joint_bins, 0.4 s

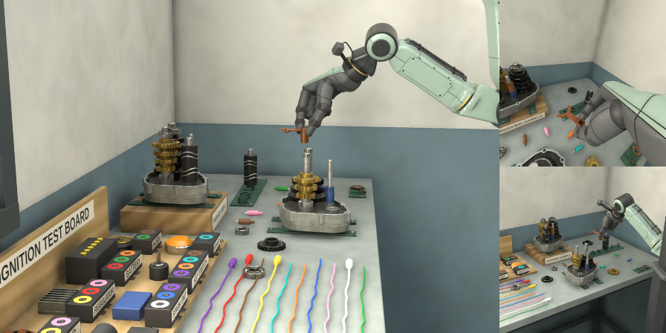R joints -37 -15 138 -22 -84 63, 429 196 203, 18 37 -91, 92 -40 2, 3, tips 19 41 149, 21 72 150, 8 54 76, -13 52 67. Torso joints 788. Base. Camera -426 1607 457, 57 -79 -21, -81 -59 0

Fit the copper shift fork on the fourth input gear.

65 121 147 101 104 159 0 129 129 128 128 128 128 128 128 128 128 128 128 128 128 128 128
